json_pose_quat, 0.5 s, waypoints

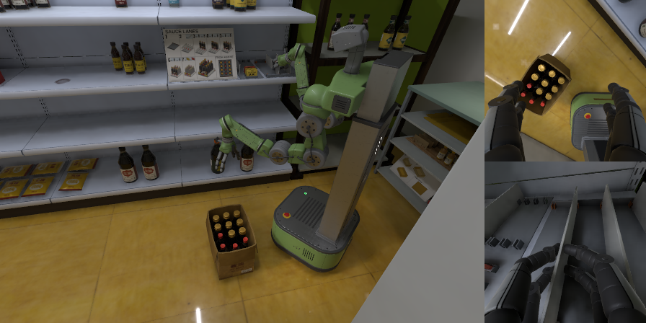R 630 -371 949, 76 -32 -57, -45 -88 -12, 0, tips 19 -10 147, 18 4 143, -18 3 143, -18 -11 148. L 485 288 587, 0 0 -100, -1 -100 0, 126, tips 19 74 147, 18 -74 147, -18 -74 147, -18 74 147. Base. Camera -294 1176 1489, 48 -63 -60, -78 -62 3
{"right": {"position": [0.630, -0.371, 0.949], "rotation": [0.058, 0.853, -0.234, 0.462], "gripper": 0.000, "thumb": [0.019, -0.010, 0.147], "index": [0.018, 0.004, 0.143], "middle": [-0.018, 0.003, 0.143], "ring": [-0.018, -0.011, 0.148]}, "left": {"position": [0.485, 0.288, 0.587], "rotation": [0.001, -1.000, 0.003, 0.000], "gripper": 0.126, "thumb": [0.019, 0.074, 0.147], "index": [0.018, -0.074, 0.147], "middle": [-0.018, -0.074, 0.147], "ring": [-0.018, 0.074, 0.147]}, "base": [0.000, 0.000, 0.000]}

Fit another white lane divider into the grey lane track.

{"right": {"position": [0.630, -0.371, 0.946], "rotation": [0.059, 0.852, -0.234, 0.464], "gripper": 0.030, "thumb": [0.019, -0.027, 0.146], "index": [0.018, 0.021, 0.148], "middle": [-0.018, 0.020, 0.148], "ring": [-0.018, -0.021, 0.148]}, "left": {"rotation": [0.000, -1.000, 0.003, 0.000], "thumb": [0.019, 0.075, 0.147]}}
